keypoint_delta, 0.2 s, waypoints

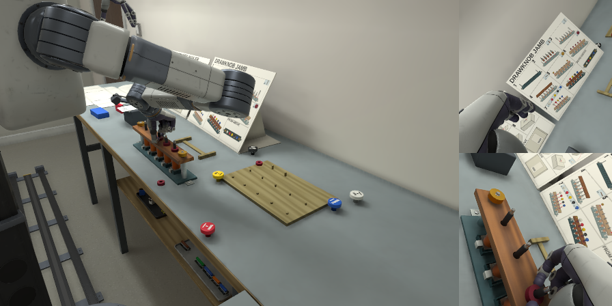R -239 431 1040, 2 100 4, 25 -4 97, 9, tips 18 29 107, 19 62 109, 7 45 63, -10 43 56, -22 41 51. L -434 76 1362, 0 100 0, -99 0 -13, 96, tips 15 12 123, 21 -106 124, 4 -106 125, -13 -107 122, -28 -104 102. Base. Camera 509, 0 42 91, 100 1 0

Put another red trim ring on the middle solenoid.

R500500500501500504499500495t499501500i500497498m500500500r500500500l500500500 L500500500
